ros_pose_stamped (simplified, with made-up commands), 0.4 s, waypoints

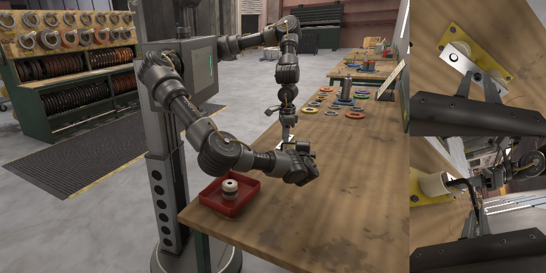R 544 -40 142, -11 99 0, 0 0 100, 8. L 473 89 104, 0 0 -100, -30 95 0, 27. Base. Camera 577 -1005 592, -38 83 -40, 92 39 -7
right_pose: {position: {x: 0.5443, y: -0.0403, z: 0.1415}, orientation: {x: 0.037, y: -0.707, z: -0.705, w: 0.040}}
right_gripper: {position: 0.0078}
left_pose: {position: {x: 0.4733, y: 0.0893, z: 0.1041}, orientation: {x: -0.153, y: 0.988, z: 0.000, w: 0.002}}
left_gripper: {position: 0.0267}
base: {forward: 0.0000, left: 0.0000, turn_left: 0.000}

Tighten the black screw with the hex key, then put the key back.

right_pose: {position: {x: 0.5443, y: -0.0403, z: 0.1417}, orientation: {x: 0.037, y: -0.707, z: -0.705, w: 0.040}}
right_gripper: {position: 0.0000}
left_pose: {position: {x: 0.4738, y: 0.0896, z: 0.1115}, orientation: {x: -0.307, y: 0.952, z: 0.001, w: 0.000}}
